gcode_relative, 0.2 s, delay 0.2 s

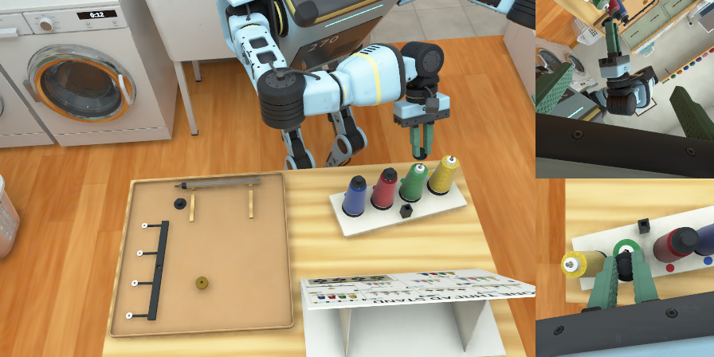R 534 -36 183, 49 -12 -86, -21 -98 1, 17. L 616 184 317, -27 -89 -38, 50 -46 73, 110. Base. Camera 954 -587 1008, -52 20 -83, 44 89 -6

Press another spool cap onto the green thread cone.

T1 G91 G1 X2.5 Y-0.4 Z-9.5 A0.0 B0.0 C0.0 S0.0
